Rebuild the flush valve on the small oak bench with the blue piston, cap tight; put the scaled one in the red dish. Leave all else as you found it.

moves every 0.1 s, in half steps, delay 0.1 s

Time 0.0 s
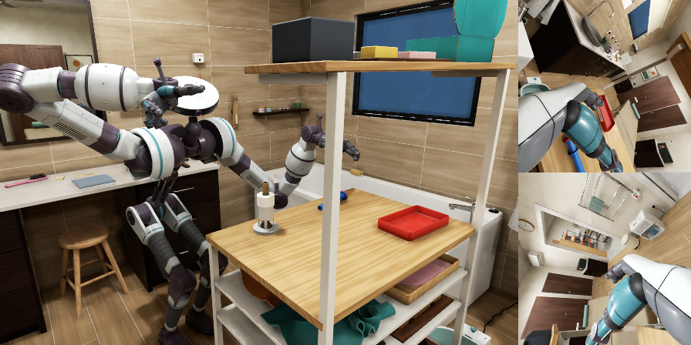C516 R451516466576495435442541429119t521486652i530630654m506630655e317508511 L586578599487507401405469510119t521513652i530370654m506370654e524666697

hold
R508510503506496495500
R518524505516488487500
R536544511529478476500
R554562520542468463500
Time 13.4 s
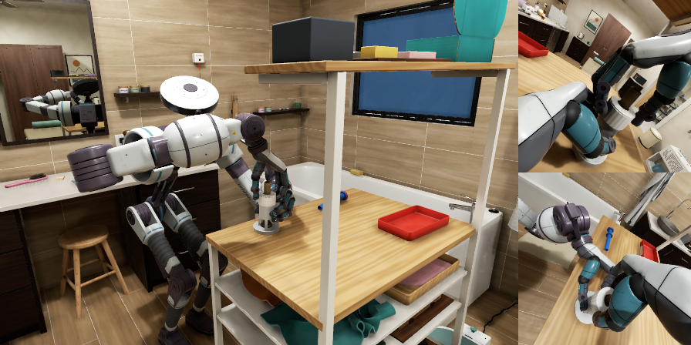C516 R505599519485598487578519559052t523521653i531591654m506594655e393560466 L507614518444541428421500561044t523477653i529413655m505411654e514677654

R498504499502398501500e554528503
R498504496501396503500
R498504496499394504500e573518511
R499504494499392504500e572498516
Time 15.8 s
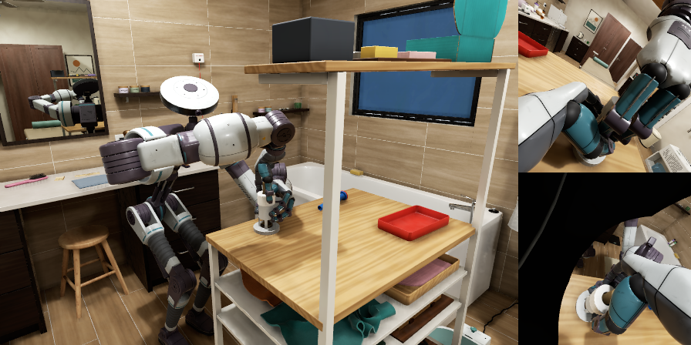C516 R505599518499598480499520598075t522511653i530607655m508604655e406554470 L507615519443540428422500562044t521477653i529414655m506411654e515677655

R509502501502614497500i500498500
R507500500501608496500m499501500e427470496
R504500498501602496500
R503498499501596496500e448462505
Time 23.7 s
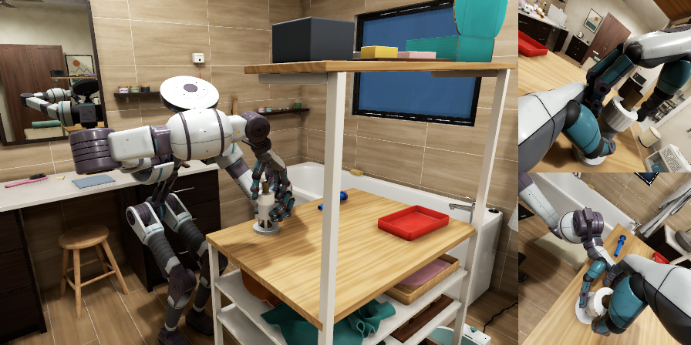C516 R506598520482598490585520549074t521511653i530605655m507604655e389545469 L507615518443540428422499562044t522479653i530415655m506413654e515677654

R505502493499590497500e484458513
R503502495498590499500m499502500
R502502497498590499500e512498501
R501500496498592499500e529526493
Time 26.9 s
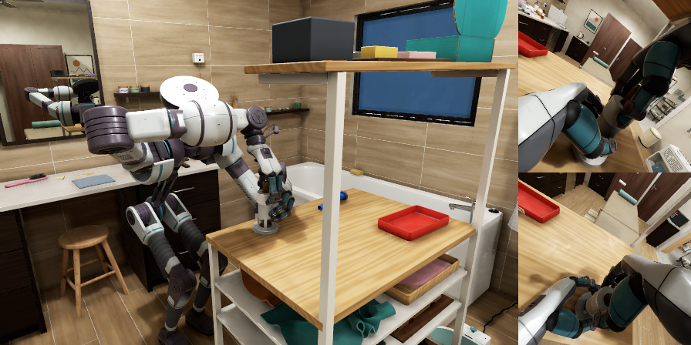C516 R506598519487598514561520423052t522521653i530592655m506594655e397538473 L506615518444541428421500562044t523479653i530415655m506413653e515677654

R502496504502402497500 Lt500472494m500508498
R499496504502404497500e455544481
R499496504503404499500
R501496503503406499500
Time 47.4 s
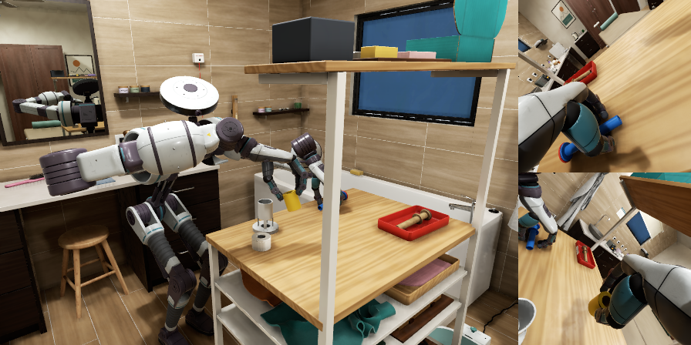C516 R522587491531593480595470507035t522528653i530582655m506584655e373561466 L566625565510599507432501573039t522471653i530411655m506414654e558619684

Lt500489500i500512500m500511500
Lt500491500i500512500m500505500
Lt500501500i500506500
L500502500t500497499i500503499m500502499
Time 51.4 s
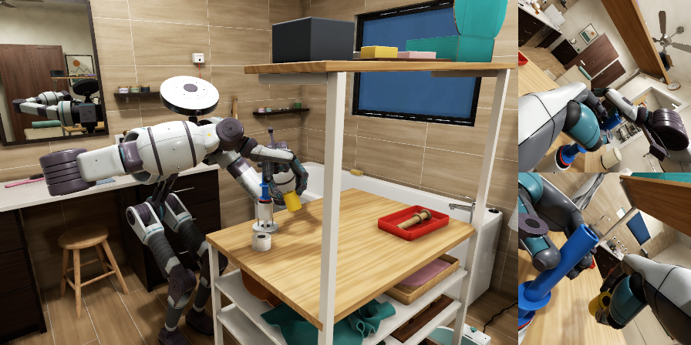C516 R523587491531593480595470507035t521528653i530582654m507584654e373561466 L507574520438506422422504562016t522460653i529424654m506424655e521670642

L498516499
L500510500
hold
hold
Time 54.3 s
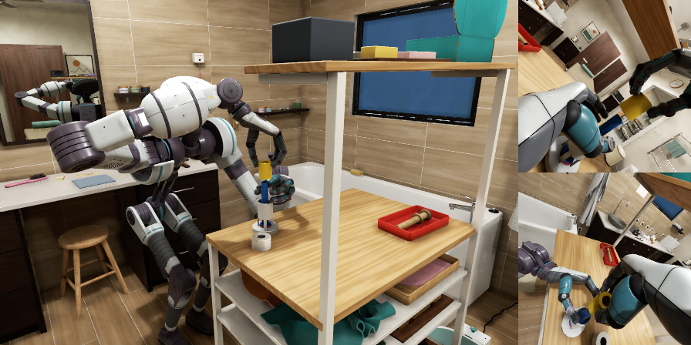C516 R505571519501600500600499504035t522528653i529582654m506583654e379546469 L506598520438506422422504562051t521478653i530407654m506407655e509681657

Li500493500
R500500500
hold
R500502500 Lm500499500
R496504502498500496500
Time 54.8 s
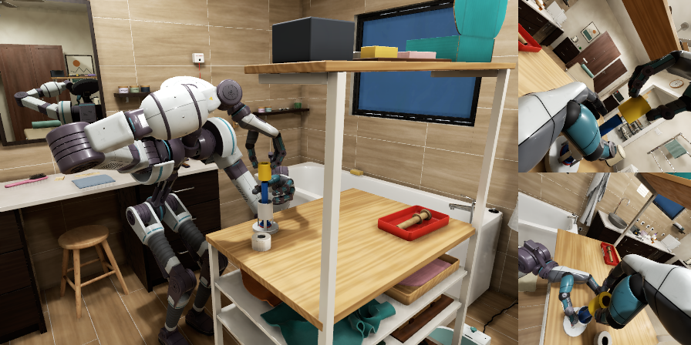C516 R505571519500600500600500504035t522528653i529582654m506583654e379546469 L506598520438506422422504562064t521484653i530400654m506400655e509681657

R492508504495500489500 L500502500502500501500
R495514504497500491500 L498518499508500496500
R496522502 L497536498518500488500
R501538498 L498550499531500480500
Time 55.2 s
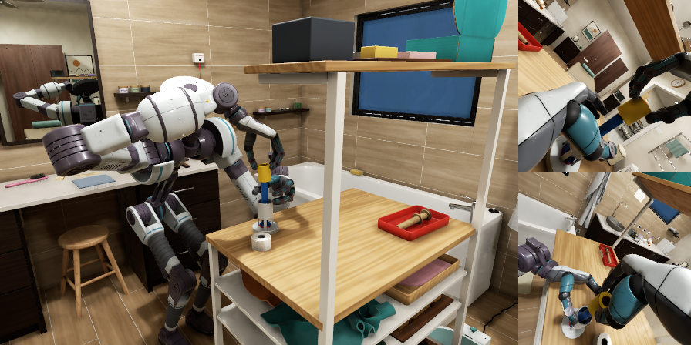C516 R504573520506600498600494504035t522528653i529582654m506583654e376548468 L506601520438510422422503562065t521485653i530400654m506400655e511680659

R503556499e492520494 L498556499540498474500
R500568500e492524494 L498552499533498477500
R497574501e492528494 L498538499520500485500
R499574502e495530494 L498522499512500494500
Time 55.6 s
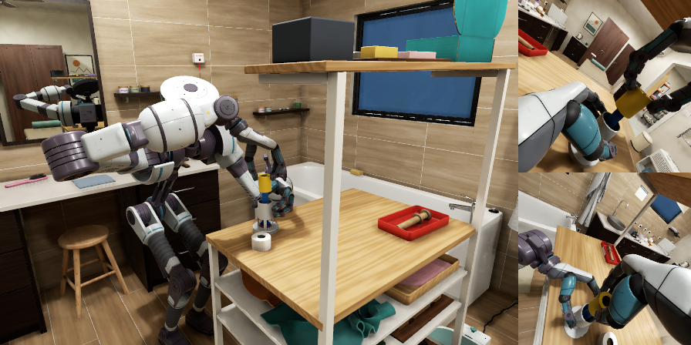C516 R504586520505600498600495504035t522528653i529582654m506583654e374553467 L506613520443537427421500562065t521485653i530400654m506400655e519674660

R500564500e498526496
R500550500e493522495
R500536500t500515497e497514498
R500518500
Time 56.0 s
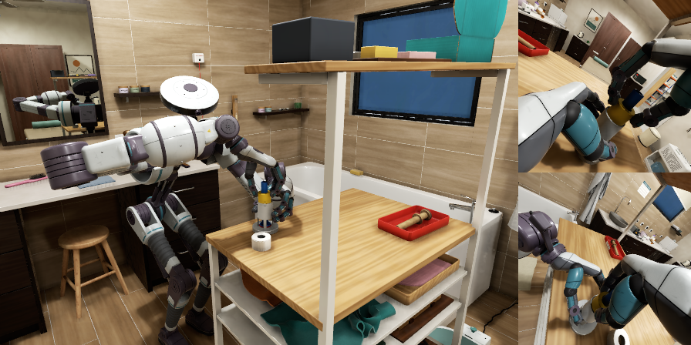C516 R504598520505600498600495504035t522528653i529582654m506584654e374558466 L506615520443541428421500562065t521485653i530400654m506400655e520674659

hold
hold
Rt500511498i500494499m500495499 Lt500498500i500502500m500502500
Rt500504500i500498500m500498500 Lt500494500i500505500m500505500
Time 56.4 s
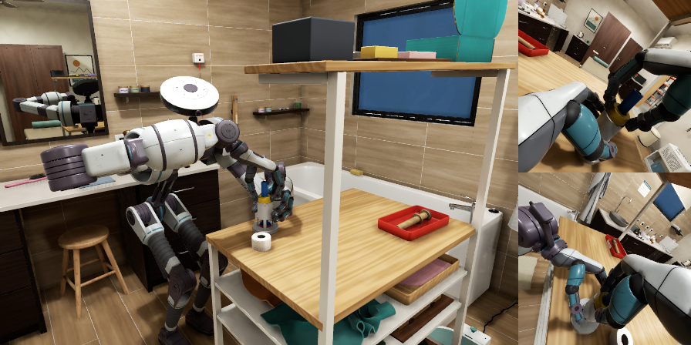C516 R504600520505600498600495504035t521528653i529582654m506584655e374558466 L506615520443541428421500562064t521485653i530400654m506400655e520674659

Rt500499500i500501500m500501500 Lm500505500
Lt500495500i500505500m500505500
Rt500499500 Lt500496500i500505500m500505500
R500496500i500501500m500501500 Li500505500m500505500
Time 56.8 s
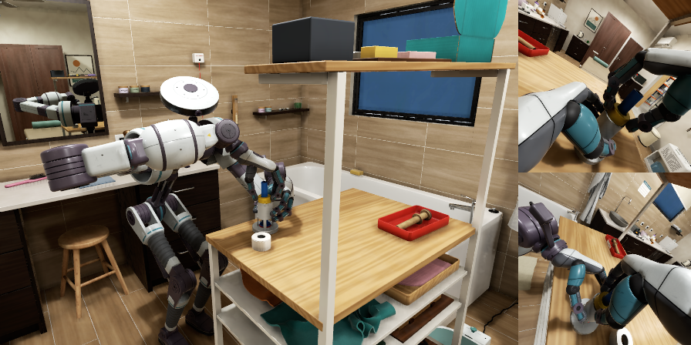C516 R504599520505600498600495504039t521526654i529584655m506585655e374558466 L506615520443541428421500562052t522478653i530407654m506406655e520674659

R500478500t500497500i500503500m500503500 Lt500497500i500505500m500505500
R500456500t500494500i500509500m500508500 Lt499500500i501500500m500501500
R500430500t500492500i500511500m500510500 Lt500490499i500505499m500502499
R499416497t500491500i500513500m500511500e503464507 Lt501480496i500511498m500505498
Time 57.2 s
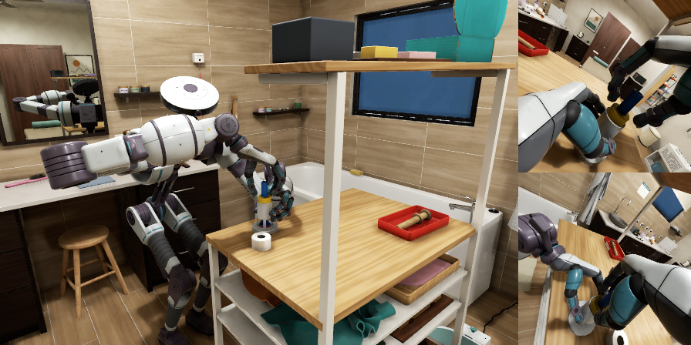C516 R504591520506600498600495504051t521520654i529591655m506592655e374555467 L506615520443541428421500562049t521478653i530409654m506408655e520674659

R497416476t500491500i500512500m500511500e494466508 Lt502474494i499515496m500508497
R495434451t500490500i500511500m500511500
R491474418501500503500t500490500i500510500m500510500 Lt502475495i500517497m500510498
R488516394501500506500t500494500 Li500517497
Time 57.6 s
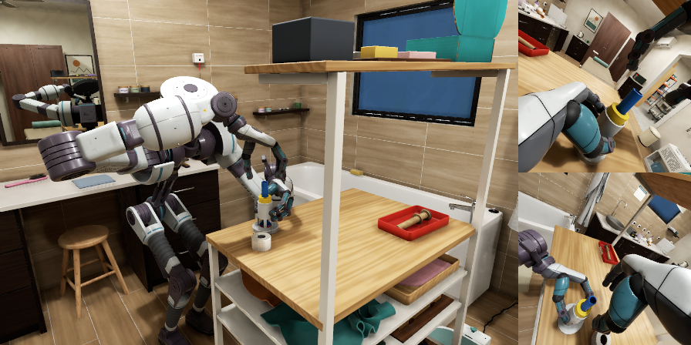C516 R503577510505600498600495504077t521509654i529606655m506606655e371552468 L506615520443541428421500562045t521475653i530410654m505409654e520674659

R489560396503500507500e463540494 Lm501510498
R491590414e466540496
R495610441501500503500e476546496
R497616462501502503500e483544496
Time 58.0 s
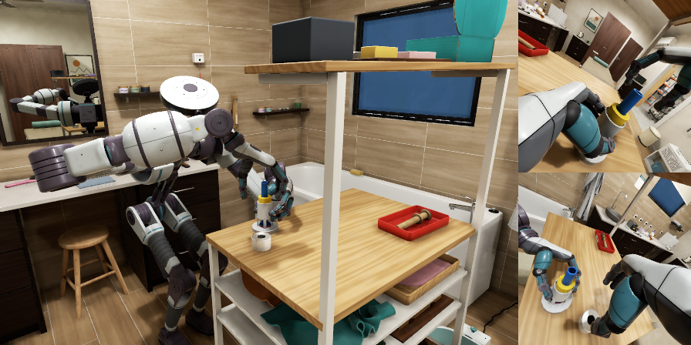C516 R501595491501600500600499504083t521506654i529609655m506609655e365561467 L506615520443541428421500562045t522476653i530411654m506409654e520674659

R499596480501502503500e488532496
R497568493
R500534500
R499512502
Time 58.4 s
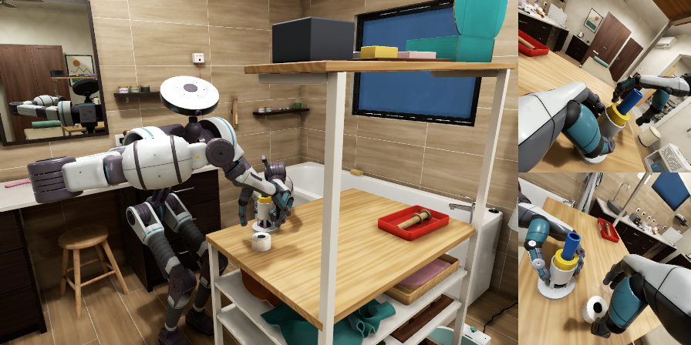C516 R500610489500600500600500503083t521506654i529609655m506609655e363566466 L506615520443541428421500562045t521476653i530411654m506410654e520673659

hold
R500500500
R500504500t500499500i500499500m500498500
R499528497t500502500i500496500m500495500
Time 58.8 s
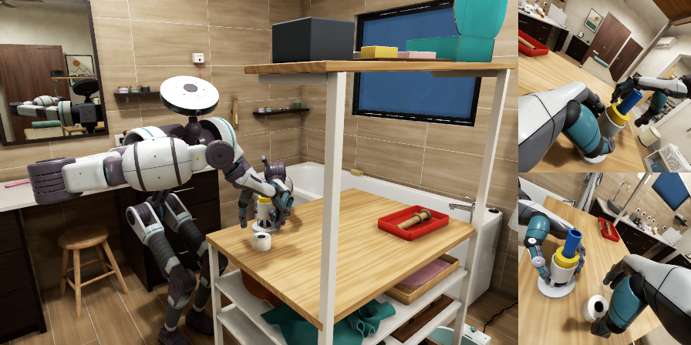C516 R500610489500600500600500503083t521506654i529609655m506609655e363567466 L506615520443541428421500562045t521476653i530411654m506410654e520673659

R497554493
R497566493i500495500m500495500 Lt503474494
R499556497t500502500i500495500m500495500e496514499
R499532502t500502500i500495500m500494500
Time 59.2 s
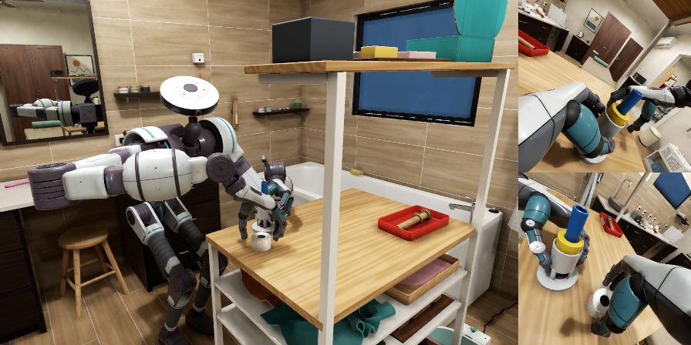C516 R500623488500600500600500503075t521508654i529603655m506602655e362571466 L506615520443541428421500562045t522476653i530411654m506410654e520674659

Rt500502500i500495500m500494500
R500500500t500503500i500495500m500494500
Ri500495500m500494500
Rt500503500i500495500m500494500
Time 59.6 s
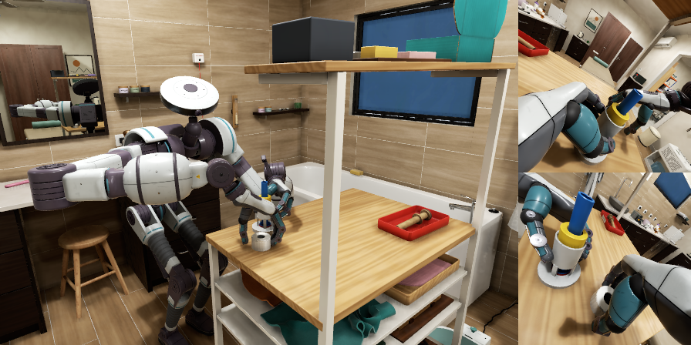C516 R500624488500600500600500503065t521511654i529597655m506595655e362571466 L506615520443541428421500562045t522476653i530411654m506410654e520674659

Rt500503500i500495500m500494500
Rt500504500i500495500m500494500
Rt500504500i501495500m500494500
Rt500500499i501494500m500499500
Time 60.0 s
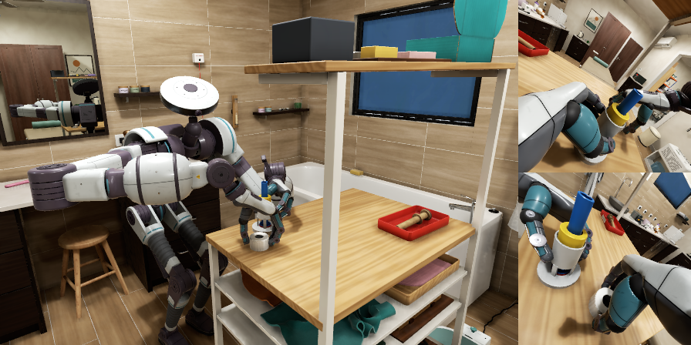C516 R500624488500600500600500503056t521513654i530591655m506589655e362571466 L506615520443541428421500562045t522476653i530411654m506410654e520674659

Ri500495500
Ri500494500m500500499
R500496500t501512500i500495499m500495499
R500474500500498500500t501523498i500490497m500491497
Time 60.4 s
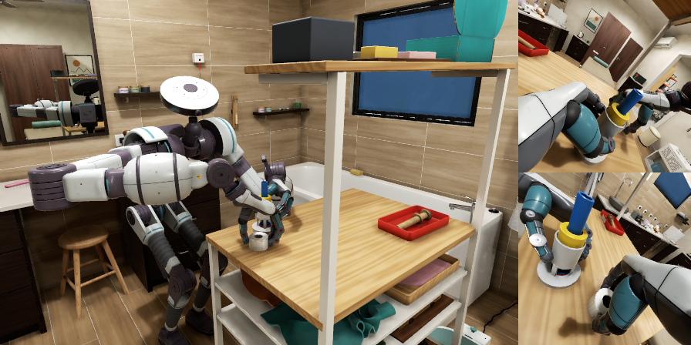C516 R500623488500600500600500503055t521512653i530586655m506588655e362571466 L506615520443541428421500562045t522476653i530411654m506410654e520674659

R499448502500496500500t502531496i499486496m500490497
R499416504500486500500i499484496m500490497
R502394508500472500500t502529496i499483496m500488497e516466501 Le500500500
R503382514499458502500e529462500
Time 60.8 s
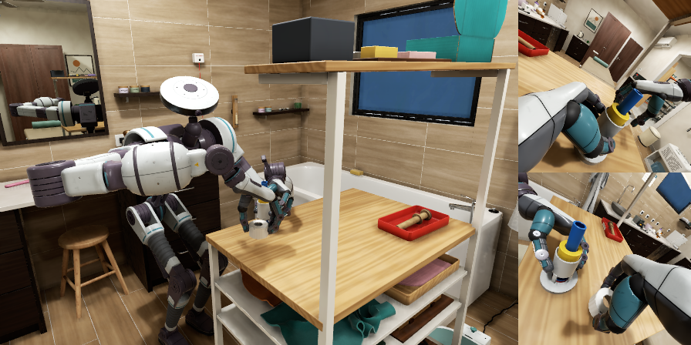C516 R500607489501600500599499514052t522515653i530587655m505587655e363566466 L506615520443541428421500562045t522476653i530411654m506410654e520674659

R504380522501448503500e540468498
R506382533502442501500e554470499
R507388546502442501500e565462501
R509402564501442503500
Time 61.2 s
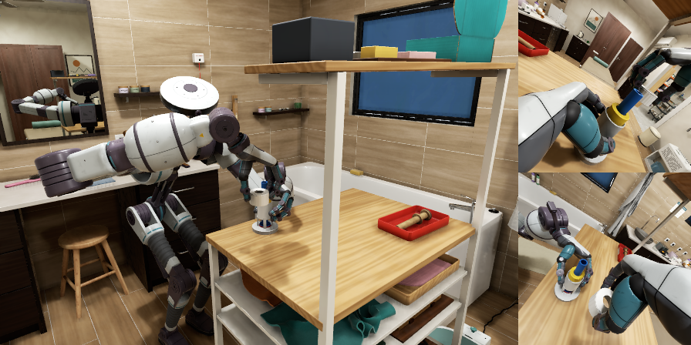C516 R501582495501600500586500551051t522515653i530587655m505586655e373559466 L506615520443541428421500562045t522476653i530411654m506410654e520674659

R511420583501444503500
R512462596501454503500t501529495
R512500596502466501500e554494503
R508528569502480501500e530500502
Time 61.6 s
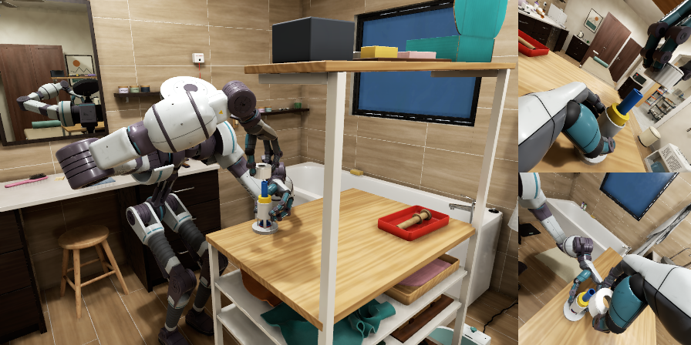C516 R503573514500600500564500577051t522515653i530587655m505586655e387556467 L506615520443541428421500562045t522476653i530411654m506410654e520674659

R504536539 L500500500
R501528516
hold
hold
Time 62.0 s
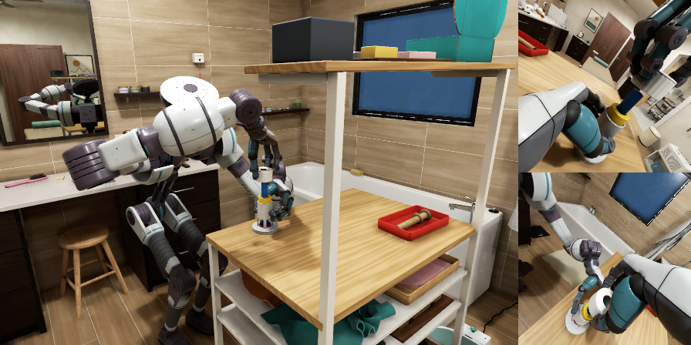C516 R504578519500600500561500579051t522515653i529587655m505586655e389557467 L506615520443541428421500562045t522476653i530411654m506410654e520674659

Rt500529495m501489496
R502500501
R503504502
R505508503
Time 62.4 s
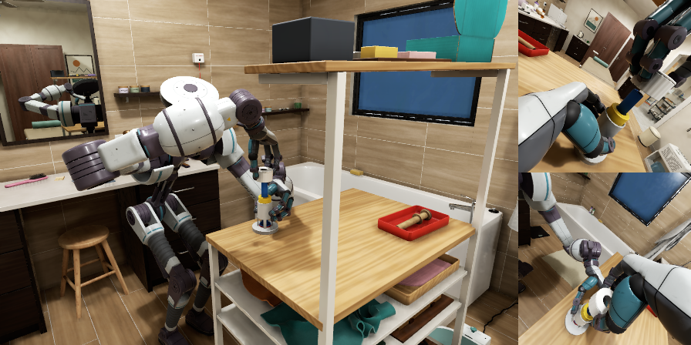C516 R504578520500600500561500579051t521515653i530587655m505587655e389557467 L506615520443541428421500562045t522476653i530411654m506410654e520674659

R502508504
R501510503500498500500
R500530500500486500500
R498552499500470500500
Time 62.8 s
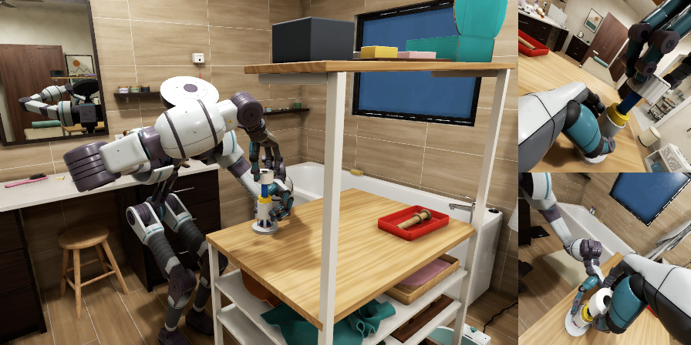C516 R504582520500600500558500582051t521515653i530587655m505587655e390559466 L506615520443541428421500562045t522476653i530411654m506410654e520674659

R497564501500444500500e540538498
R496564499500428500500e557534503
R497560501500446500500
R500552500499474502500
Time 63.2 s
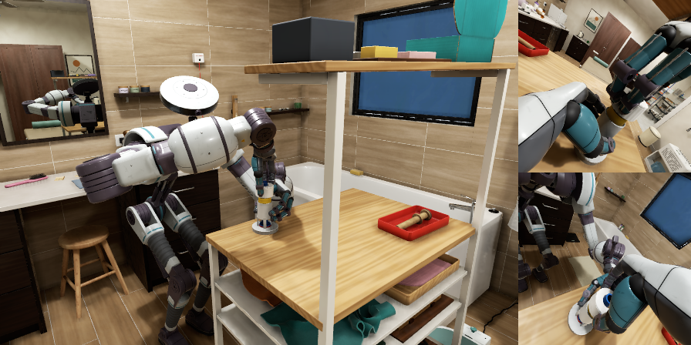C516 R504595520501600500520499598051t521515653i530587655m505587655e398567466 L506615520443541428421500562045t522476653i530411654m506410654e520673659

R497530501
R500510500499502502500
R501508498499522502500
R504508498499546502500e457490495
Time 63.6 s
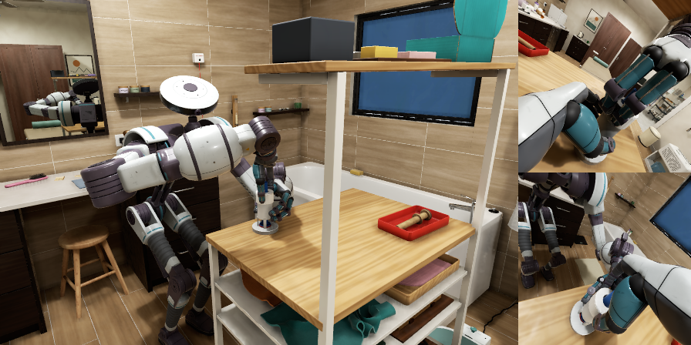C516 R504598520500600500523500597051t521515653i530587655m505586654e398569466 L506615520443541428421500562045t522476653i530411654m506410654e520673659

R504508498500572500500e431482494
R505508496500590500500e420476496
R506508495500592500500e423476498
R505508493498586499500e438474501
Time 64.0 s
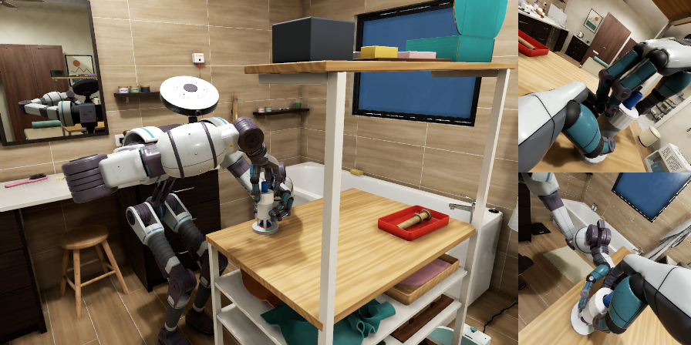C516 R505598520499600500573500569051t521515653i530587655m505586654e384564465 L506615520443541428421500562045t522476653i530410655m506409654e520674659

R505508493498584499500e452472503
R503508492498582499500e463470504
R503508492498582499500e482470505
R501508491498582499500t499529495e497470505
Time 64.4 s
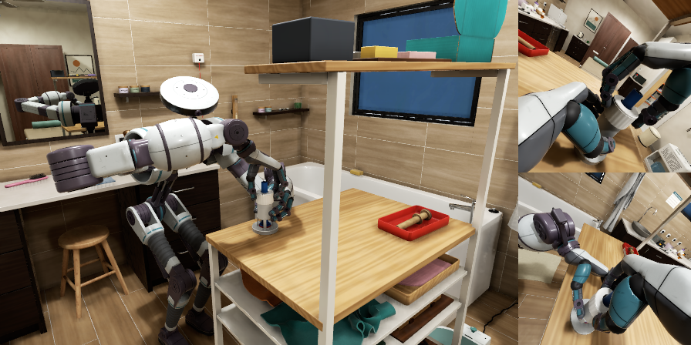C516 R505598519499600500599501515051t521515653i530587655m505586654e377557466 L506615520443541428421500562045t522475653i530410655m506409654e520674659

R501508491498584499500e515476503
R501508491498584499500
R501508491498590499500
R498508492497596501500e573454514
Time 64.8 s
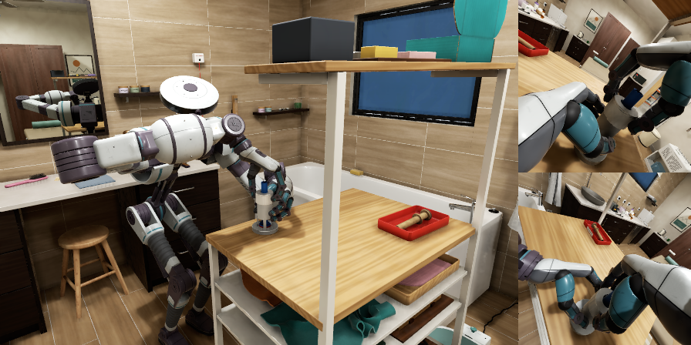C516 R506598518500600501589500454051t521515653i530586655m505586654e384552467 L505615520443541428421500562045t522476653i530410655m506409654e520673659

R498508492499602502500e588448520
R497508491499606502500e601452526
R496508492496610502500e612458531
R495508494496610502500e608450540
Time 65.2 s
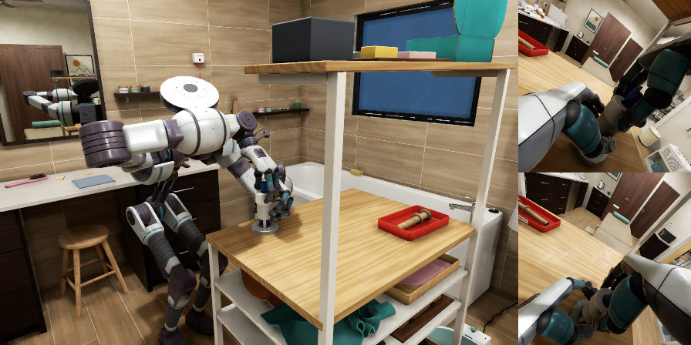C516 R505599517501600502532501405051t521514653i530586654m505586654e404542473 L505615520444541428421500562045t522476653i530410655m506409654e520674659

R495508497498596503500e584430548
R493506495498574503500e559444541
R495506497498546503500e539478522
R497506498498520503500
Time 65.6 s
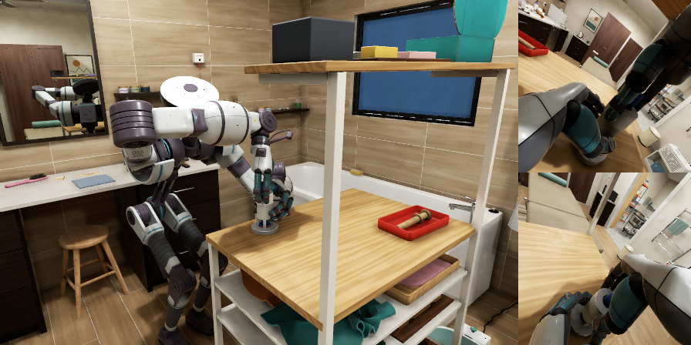C516 R504599517501600500478501402051t520514653i530585654m505586654e417532480 L505615520443541428421500562045t522476653i530410655m506409654e520674659

R498506496
hold
Rt501529496i500486496 L502500501500500500500
Rt500514499i500493498m500495499
Rt499500500i499500500m500500501
Rt500499500i500501500m500501500
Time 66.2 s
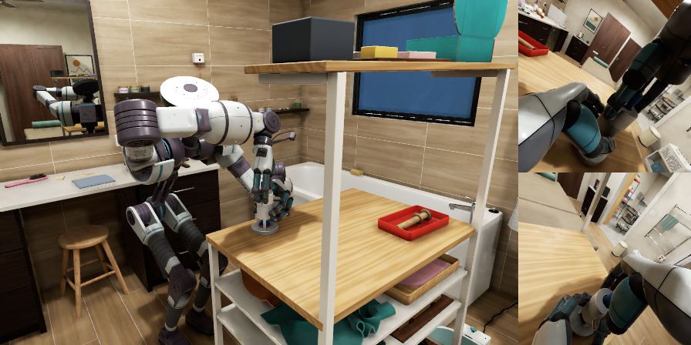C516 R504599516500600500476500403053t520513653i530585654m505586654e418532480 L505615520443541428421500562045t522476653i530410655m506410654e520674659

Ri500501500m500501500
Rt500501500i500501500m500502499
Rt500501500i500502500m500502500
R502502504501484498500t500497500i500506500m500506500
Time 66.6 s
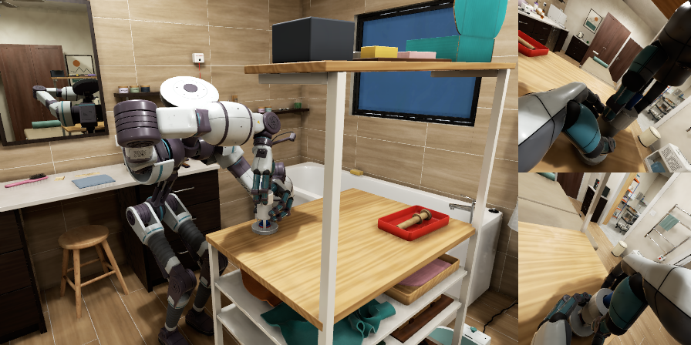C516 R504599516500600500476500403057t520510653i530587654m505588654e418532480 L505615520443541428421500562045t522476653i530411655m506410654e520674659

R503500509503462499500t501496500i500513500m500513500
R503500509503432499500t501493500i500516500m500516500e446508480
R503498507504404501500t501497500e411516468
R498498503504390501500t501500500
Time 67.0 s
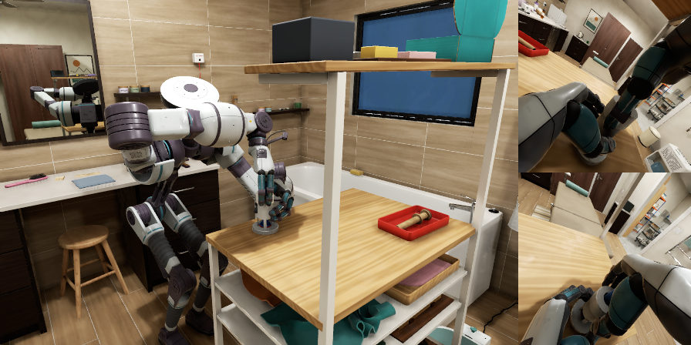C516 R505600518498600502523502403078t521505653i530603654m505603654e407534476 L506615520443541428421500562045t522476653i530411655m506409654e520674659

R497498501506392499500t501503500i500502500e387546463
R499500502506398499500t500504500
R501496503504404501500t500504500
R499498502504408501500e428550482
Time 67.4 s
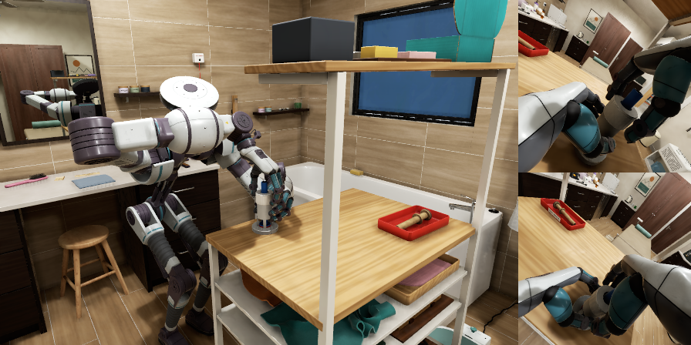C516 R504599519494600501583505445076t521508653i530605654m505605654e388544470 L506615520443541428421500562045t522476653i530411655m506410654e520674659

R500498500506410502500t500502500
R500498500506414502500
R500500500503416502500e480536491
R499500502503416502500
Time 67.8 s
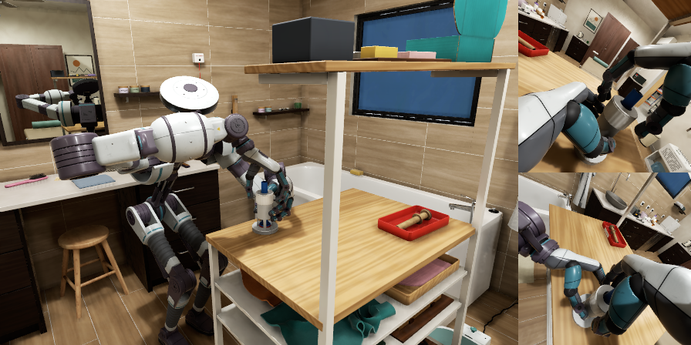C516 R504599519492600498599508507074t521510653i530605654m505605654e380552467 L506615520443541428421500562045t522476653i530411655m506410654e520674659

R499498502502416504500
R500498500502416504500e528526495
R500498500501412503500
R497498501499408504500
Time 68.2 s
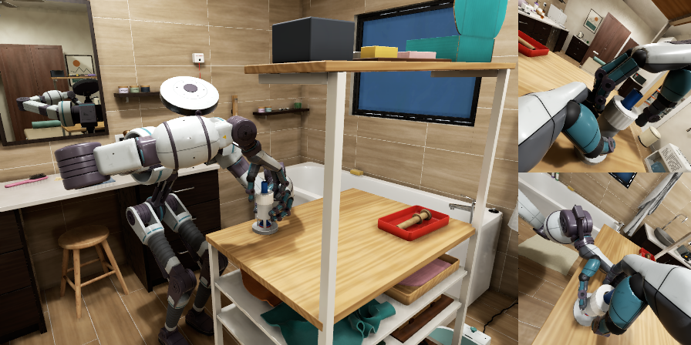C516 R503599519493599493576510564074t521510653i530605654m505605654e385558466 L506615520443541428421500562045t522476653i530411655m506409654e520674659

R496500502499402504500e572524501
R497500501497394505500
R497498501495388504500e591508512
R497498501495384504500
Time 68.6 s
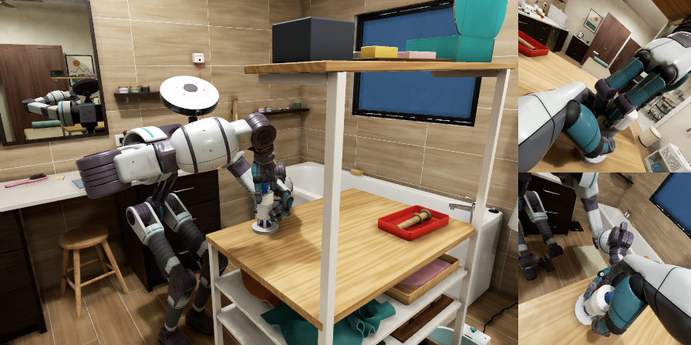C516 R503599519500599487510513599074t521510653i530605654m505605654e401563467 L506615520444541428421500562045t522476653i530411655m506410654e520674659

R498496499495382504500e595500521
R499498497493382503500
R499498497494386501500e570496522
R498498496494392501500e552486519
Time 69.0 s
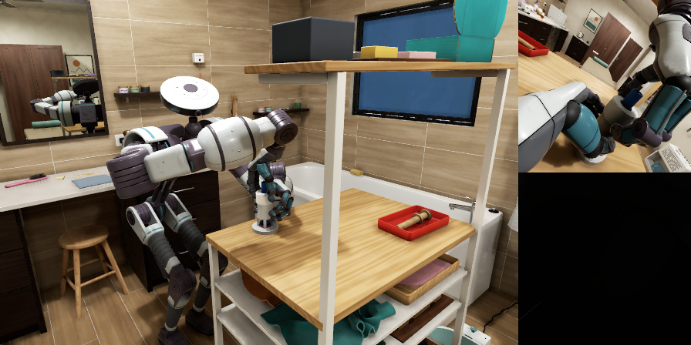C516 R503599518513599489432517572074t521510653i530605654m505605654e417564471 L506615520443541428421500562045t522476653i530411655m506410654e520674659

R498496496494402501500e531448519 Le500500500
R499498497496420499500e514424519
R499496497496442499500e501430516
R498498499497468501500
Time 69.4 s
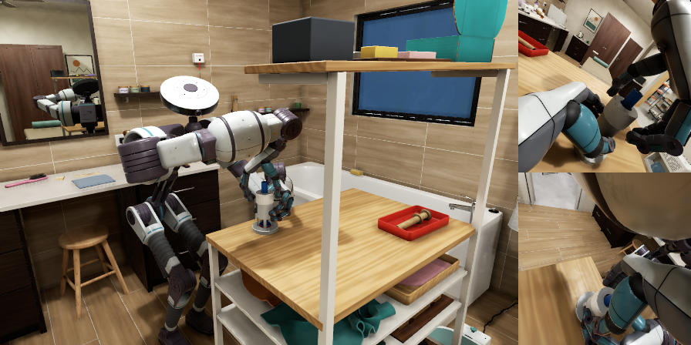C516 R503599518519598497404519521074t521510653i530605654m505605654e421552475 L506615520443541428421500562045t522476653i530411655m506409654e520674659

hold
hold
hold
R505498503t500503500i500497500m501498500e504486505
